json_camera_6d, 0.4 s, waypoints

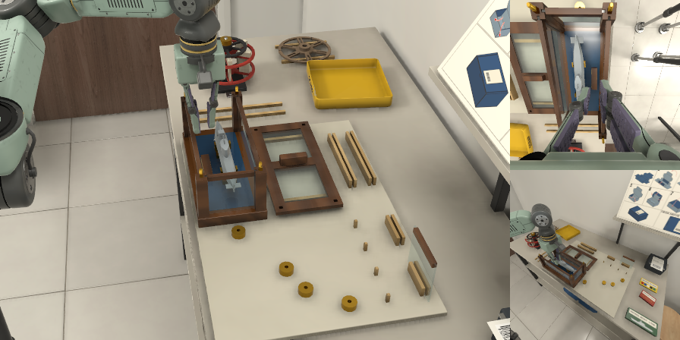R -96 -96 1285, 0 78 63, -98 12 -14, 16. Base. Camera 891, 0 -78 -62
{"arm": {"position": [-0.096, -0.096, 1.285], "rotation": [0.183, 0.618, -0.764, -0.983, 0.118, -0.140], "gripper": 0.016}, "base": [0.000, 0.000, 0.000]}

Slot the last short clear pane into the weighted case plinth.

{"arm": {"position": [0.035, -0.047, 1.201], "rotation": [0.182, 0.617, -0.766, -0.983, 0.121, -0.136], "gripper": 0.021}, "base": [0.000, 0.000, 0.000]}
